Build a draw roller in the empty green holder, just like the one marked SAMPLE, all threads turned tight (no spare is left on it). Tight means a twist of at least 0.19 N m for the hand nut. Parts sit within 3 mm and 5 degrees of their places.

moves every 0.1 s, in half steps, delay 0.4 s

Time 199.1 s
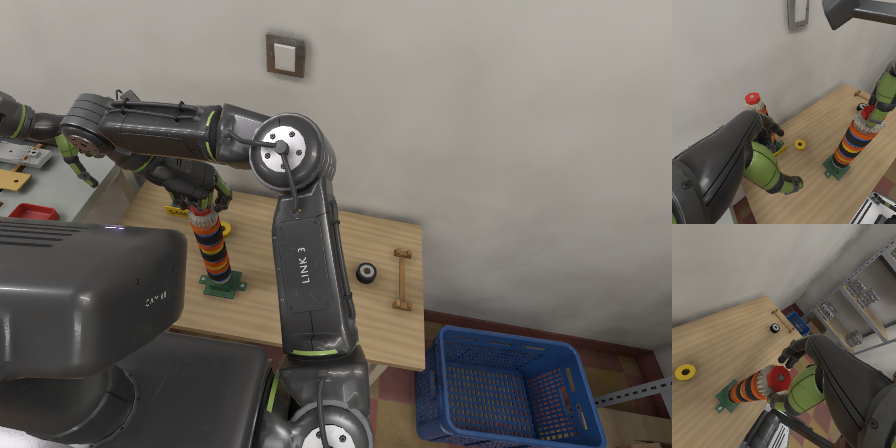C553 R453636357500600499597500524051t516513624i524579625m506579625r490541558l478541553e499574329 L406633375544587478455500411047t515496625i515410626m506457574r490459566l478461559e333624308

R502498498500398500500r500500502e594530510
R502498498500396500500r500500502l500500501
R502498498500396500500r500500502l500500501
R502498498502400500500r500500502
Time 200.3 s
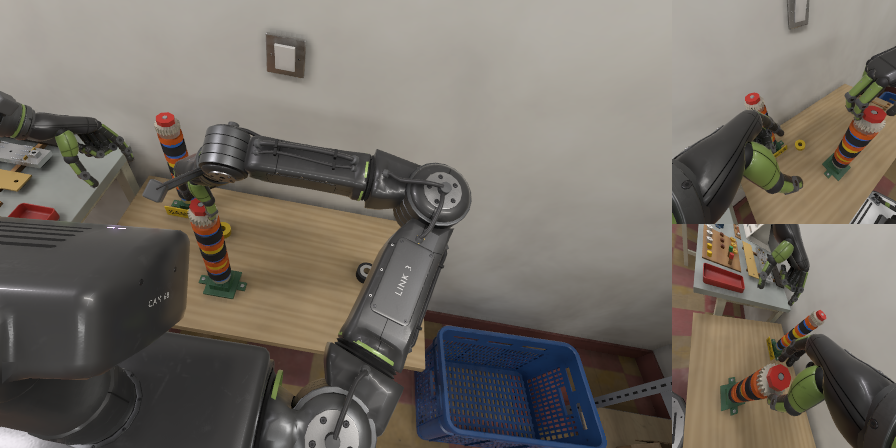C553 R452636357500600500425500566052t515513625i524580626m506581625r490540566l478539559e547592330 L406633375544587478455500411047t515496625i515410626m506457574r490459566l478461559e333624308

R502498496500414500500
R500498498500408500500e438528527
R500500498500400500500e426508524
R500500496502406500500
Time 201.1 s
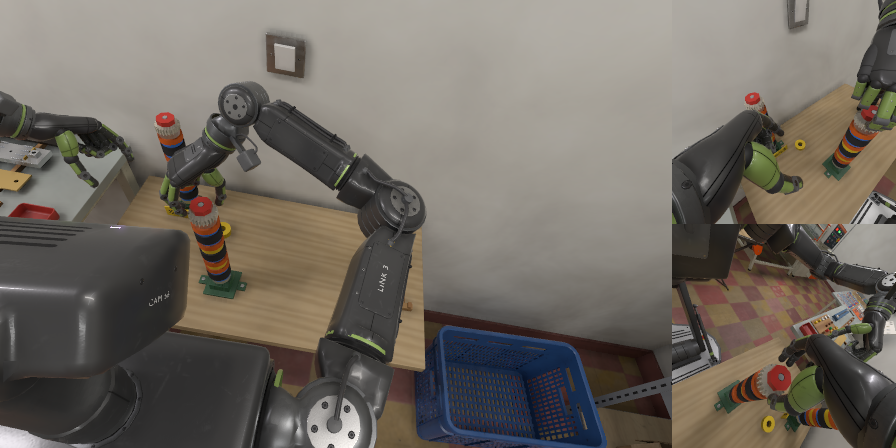C553 R452636357500600499412500453052t515513625i524580626m506581625r490540566l478539559e535608338 L406633375544587478455500411047t515496625i515410626m506457574r490459566l478461559e333624308

hold
hold
hold
hold
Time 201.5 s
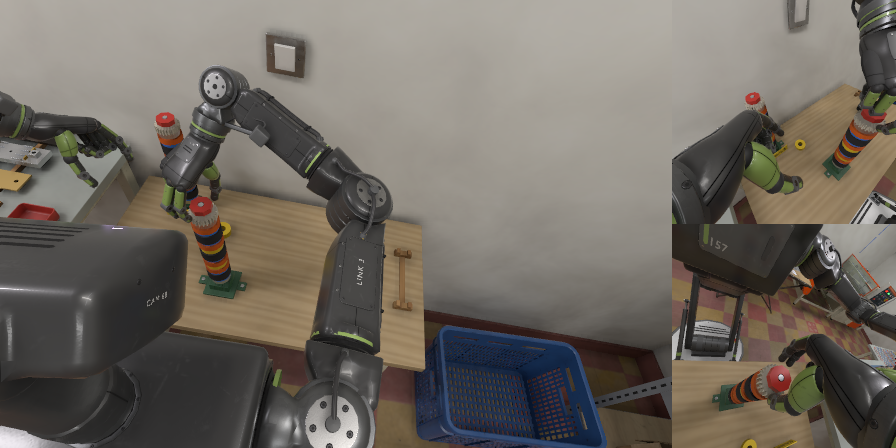C553 R452636357499600499439499421052t515513625i524580626m506581625r490540566l478539559e524609341 L405633375544587478455500411047t515496625i515410626m506457574r490459566l478461559e333624308

R502500500
hold
hold
hold
R502498496500502500500t500505500i500495500m500495500
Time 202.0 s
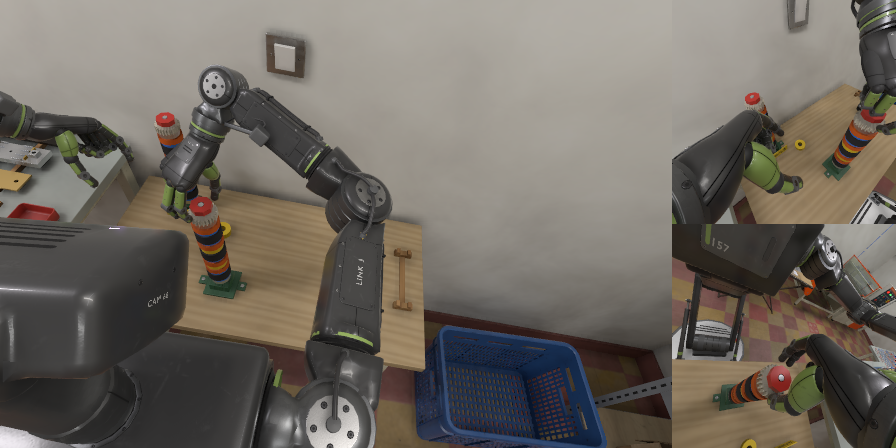C553 R452636357500600499439499421052t515513625i524580626m506581625r490540566l478539559e524608341 L406633375544587478455500411047t515496625i515410626m506457574r490459566l478461559e333624308

R502498496500504500500
R502498498500504500500t500505500i500495500m500495500
R502498498500504500500t500505500i500494500m500495500
R502498498500504500500i500494500m500495500e504492498
R502498498502506500500t500504500i500494500m500495500
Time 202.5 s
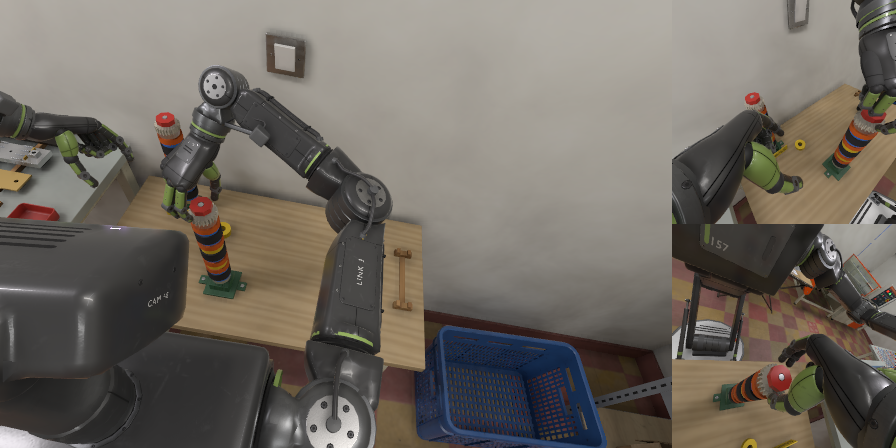C553 R452636357500600499438499422047t515515625i524578626m506578625r490540566l478539559e524609341 L406633375544587478455500411047t515496625i515410626m506457574r490459566l478461559e333624308

R500498496502508500500t500499500i500499500m500495500
R502498496500510500500m500495500
R502498498500516500500t500506499i499496499m500499500
R502498498500526500500t501513498i499494499m500498499r500500497l501501498
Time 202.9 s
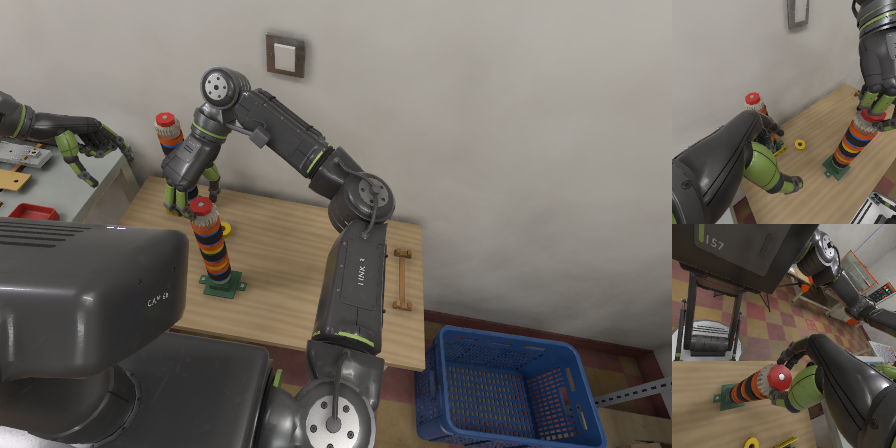C553 R452636357500600499435499424037t515520625i524572626m506572625r490540566l478539559e525608341 L406633375544587478455500411047t515496625i515410626m506457574r490459566l478461559e333624308

R502498498500544500500t501511498i499495499m500499499l501501497
R504498498500564500500t502510498m500497498r500500497
R504498498500582502500i499494499m500496499r500500497l501501498e570482478
R502496498502592502500m500496499r500500497l501501498
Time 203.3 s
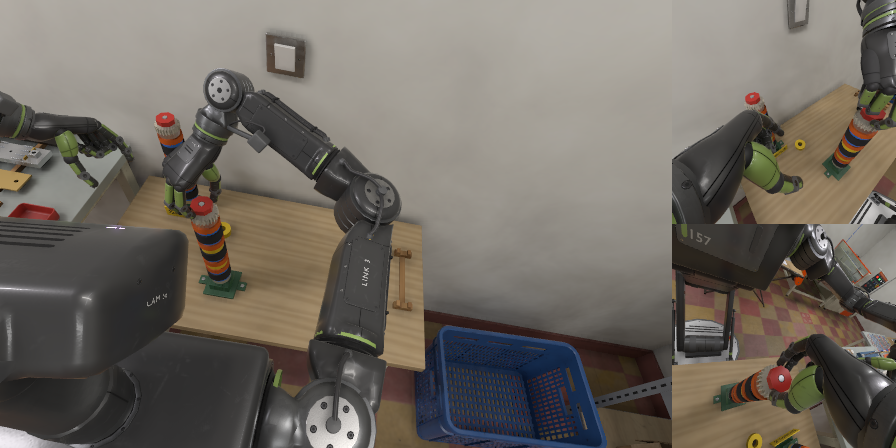C553 R452636357500600500428500431036t514519625i524570626m506570626r490540566l478539559e528608340 L405633375544587478455500411047t515496625i515410626m506457574r490459566l478461559e333624308

R502496496500592500500t504511498i499493498l500500498
R502496496500586502500t504512498i499492498m500495498r500500497l500500498
R502496498500578502500t504513498l500500498
R502496498500574500500r500501497l500501498e510440479
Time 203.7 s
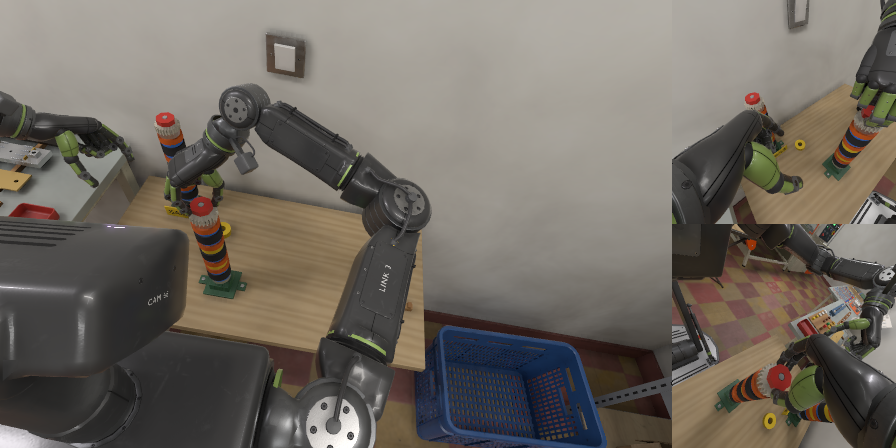C553 R452637358500600499403500476033t514522624i524570626m506570625r490540562l479540556e539606337 L406633375544587478455500411047t515496625i515410626m506457574r490459566l478461559e333624308

R502496498500572500500l500501498
R502496496502570500500t503511498i499493499m500497499
R502496496500572500500t503509498r500501499l500501499
R502496498500578500500
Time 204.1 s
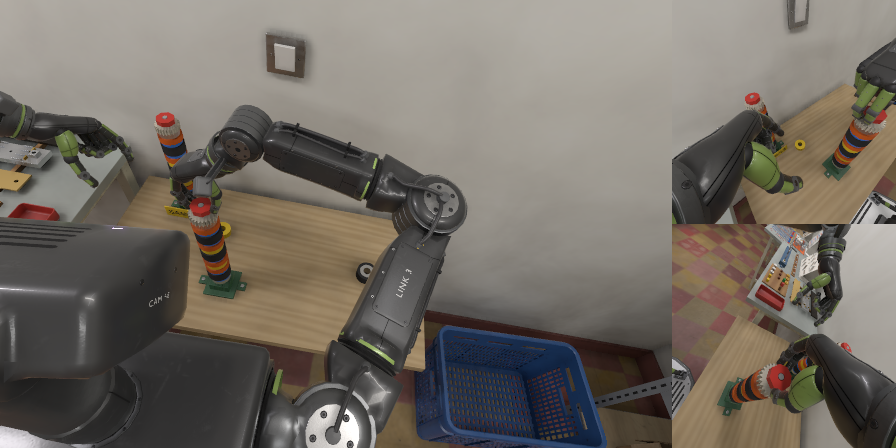C553 R452637358500600499407500536033t514522624i524570625m506569625r490540559l479540553e548597331 L406633375544587478455500411047t515496625i515410626m506457574r490459566l478461559e333624308

R502496498500590500500t503511498r500501499
R502496498500598500500t503512498i499492498m500496499r499501499e420442497
R502496498500604500500t503513498
R502496498500606500500
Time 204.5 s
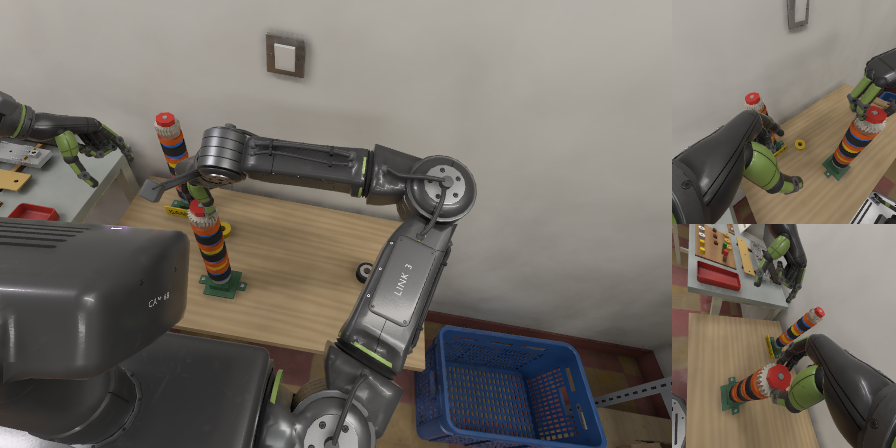C553 R453636358500600499439501579033t515522624i524570626m506570625r490541557l478542551e546585328 L406633375544587478455500411047t515496625i515410626m506457574r490459566l478461559e333624308

R500496496500606500500i498492498r500501500e396472497
R502496496500606500500t504513497e403502508
R502496496498606500500
R502496496498606500500
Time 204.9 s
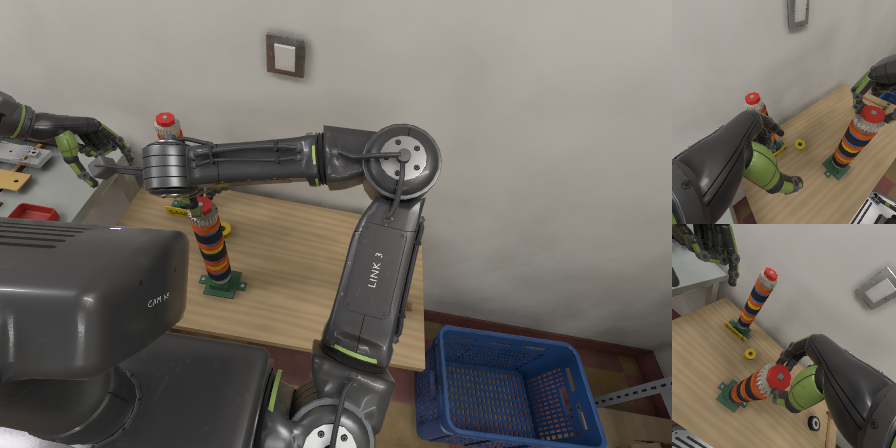C553 R453636358500600499507501600033t515522624i525570626m506569625r490542556l478542551e530574328 L405633375544587478455500411047t515496625i515410626m506457574r490459566l478461559e333624308

R502496496498606500500
R500496496498604500500
R500496496498590500500e444512495
R500496496498570500500e457496486
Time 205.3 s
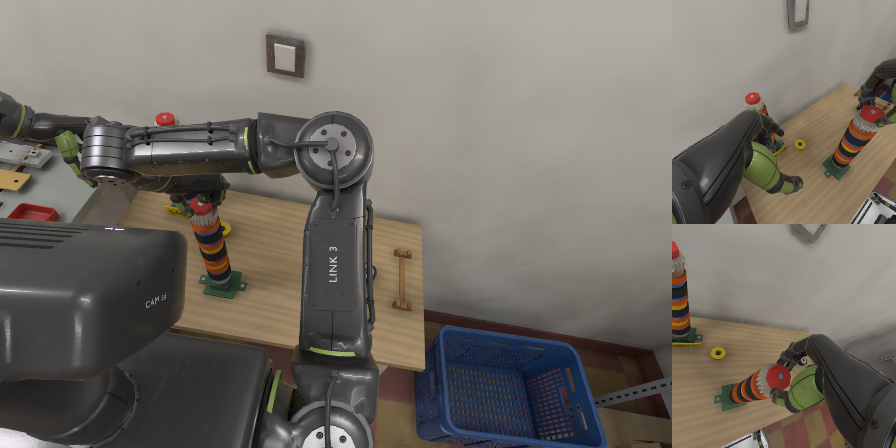C553 R453636358499600500576501566033t515522624i524570626m506569625r490543556l478542551e511573330 L406633375544587478455500411047t515496625i515410626m506457574r490459566l478461559e333624308

R502496496500540500500
Rt502508498i499493498m500498499
hold
Rt502509498
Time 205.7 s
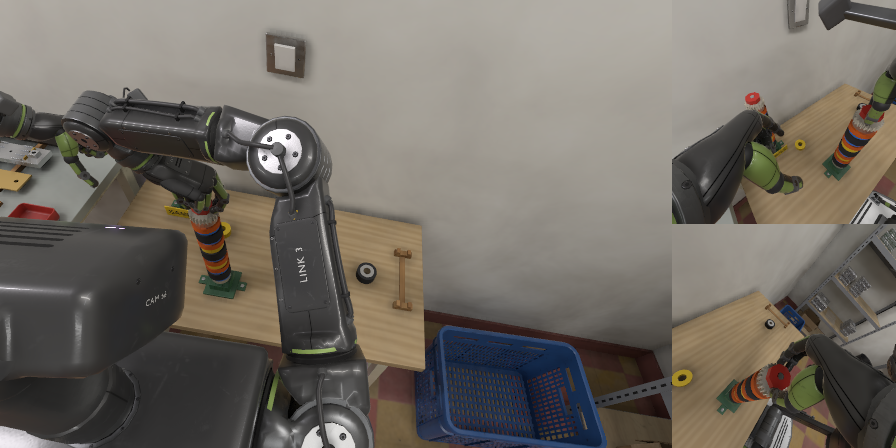C553 R452636358500600500600500501033t515522624i524570626m506569625r490543556l478542551e497577330 L405633375544587478455500411047t515496625i515410626m506457574r490459566l478461559e333624308

Ri499494499
hold
R502494496
hold
hold
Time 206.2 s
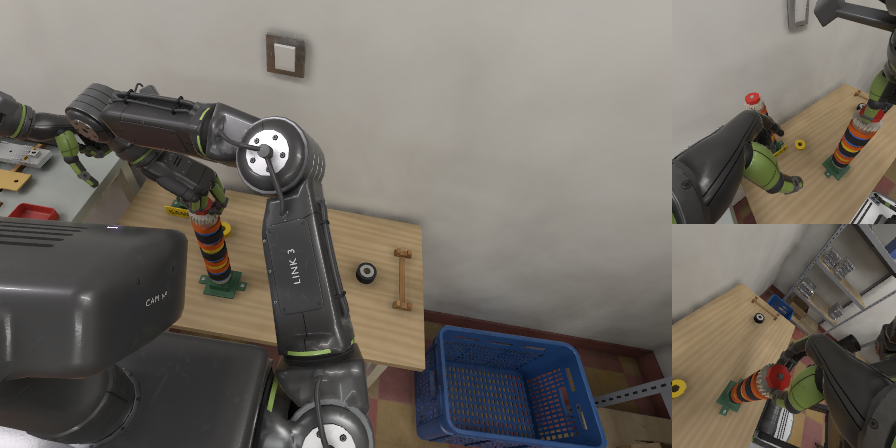C553 R453636357500600500599500489033t516521624i524570625m506569624r490543556l478542551e494576329 L406633375544587478455500411047t515496625i515410626m506457574r490459566l478461559e333624308

R502494496500496502500t501507499i499495499m500499500
R502494496500490500500t500502500i500498500
R502494496500480500500t500499500i500501500m500501500
R502496498500466500500t500497500i500503500m500503500e514502503
R504496498500444500500t500495500i500505500m500506500
R504498498500424500500t499492500i500510499m500510500r500498503l501498502
R502498498502410502500t499495500i500507499r500497504l500499503
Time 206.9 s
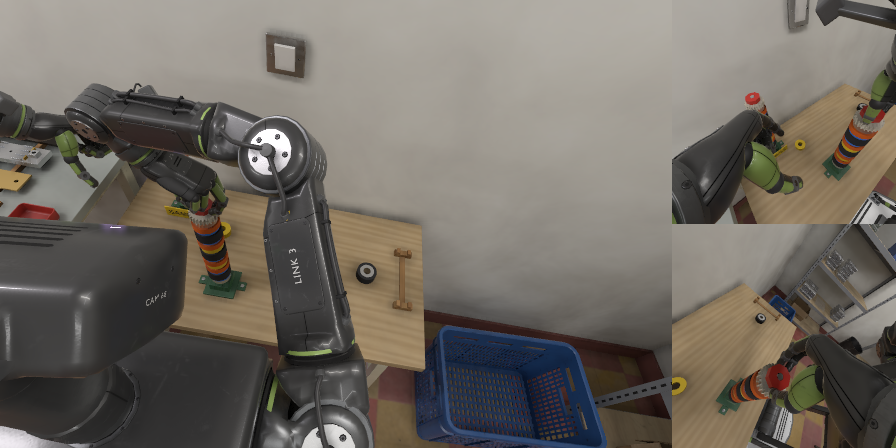C553 R453636357500600499600500493034t516521624i524571626m506569625r490543556l478542551e495576329 L406633375544587478455500411047t515496625i515410626m506457574r490459566l478461559e333624308

R502498498502402500500i500504500r500498506l501498505
R502498498500398500500l500499503
R502498498500396500500l501498503
R502498498500398500500r500500502l501499503e591526512
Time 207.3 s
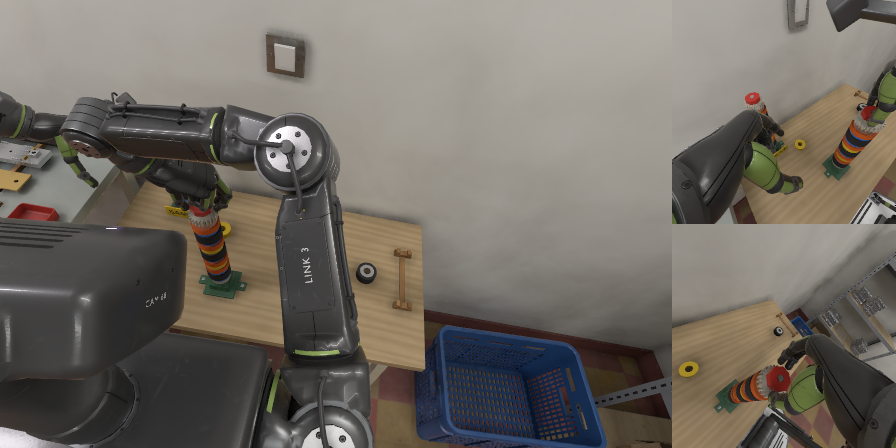C553 R453636357500600499595500532046t516515624i524577626m506576625r490543557l478542551e501574329 L406633375544587478455500411047t515496625i515410626m506457574r490459566l478461559e333624308

R500498498500398500500r500500502
R500500498500398500500r500500502
R502500498500398502500r500500502l500500501
R502498498500404502500
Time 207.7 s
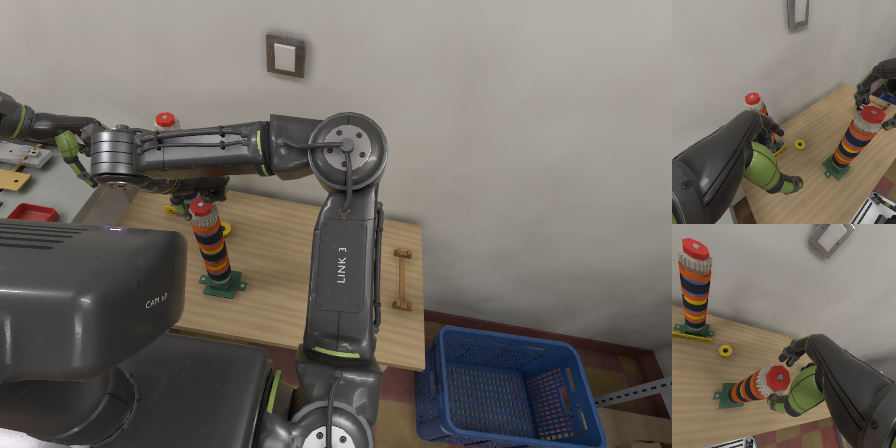C553 R453636358500600499547500589053t515513624i524581626m506581625r490540562l478539556e517573329 L406633375545587478455500411047t515496625i515410626m506457574r490459566l478461559e333624308

R502498498500410500500e562548497
R500498498500420500500
R500500498500426502500
R500500498500430502500
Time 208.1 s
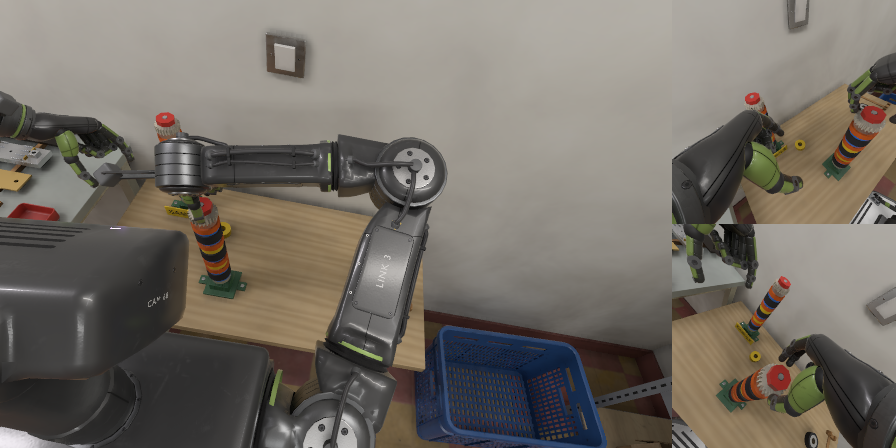C553 R452636358500600499472501596053t515513624i524581626m506581625r490540565l479539559e537583331 L406633375544587478455500411047t515496625i515410626m506457574r490459566l478461559e333624308

R502498498500432500500
R502498498500430500500
R500500496500424500500
R500500496500418500500
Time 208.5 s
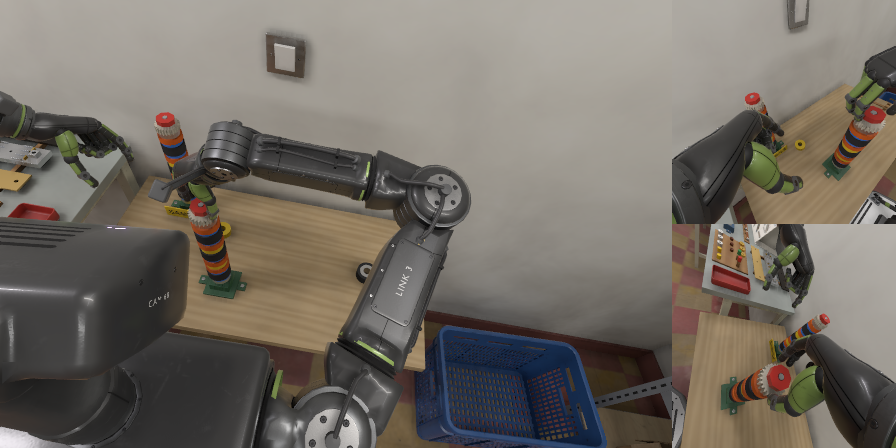C553 R452636357500600500421501562053t515513624i524581626m506581625r490540566l479539559e548593331 L406633375544587478455500411047t515496625i515410626m506457574r490459566l478461559e333624308

R500500498500412500500e450530524
R500500498500404500500
R500498496502402500500e420508525
R500498496502414500500
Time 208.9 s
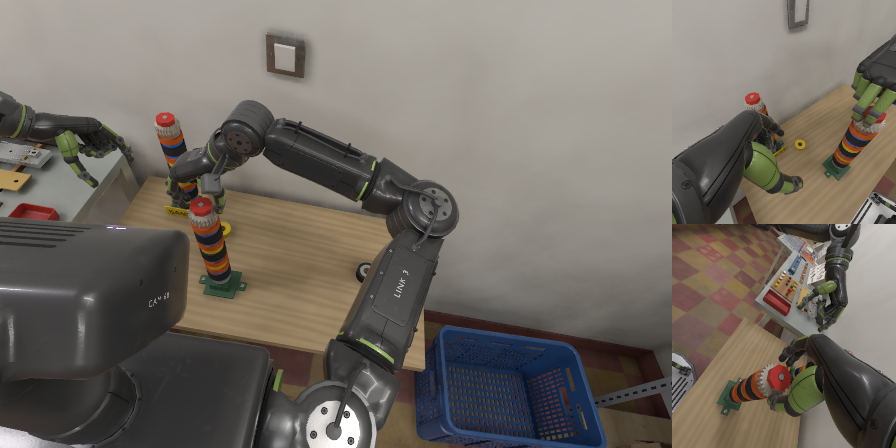C553 R452636357500600499401500513053t515513624i524581626m506581625r490540566l479539559e547603334 L406633375544587478455500411047t515496625i515410626m506457574r490459566l478461559e333624308

R502498496500432500500
R504500496500460500500
hold
hold
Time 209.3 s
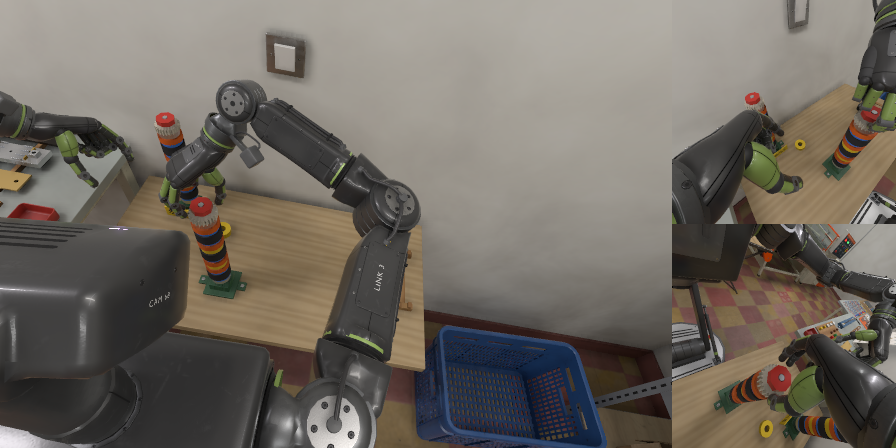C553 R452636357500600499415500447053t515513624i524581626m506581625r490540566l479539559e533608339 L406633375544587478455500411047t515496625i515410626m506457574r490459566l478461559e333624308

hold
hold
hold
R500498498
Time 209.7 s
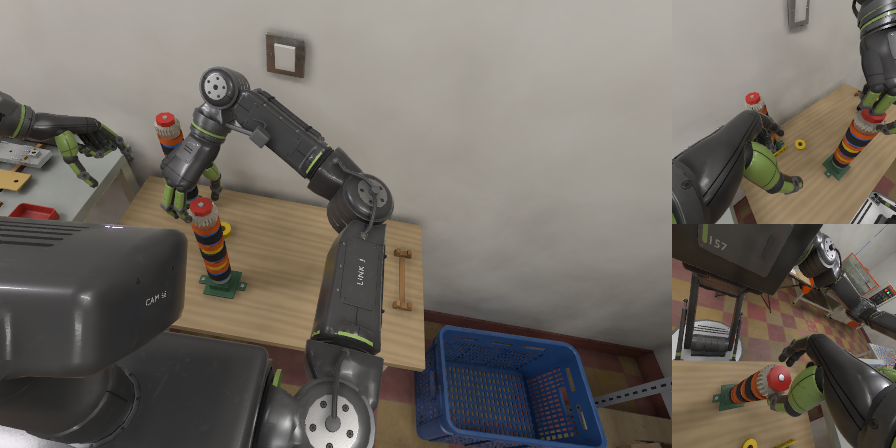C553 R452636357500600499437499422053t515513624i524581626m506581625r490540566l479539559e525609341 L405633375544587478455500411047t515496625i515410626m506457574r490459566l478461559e333624308

R500500498
hold
hold
hold
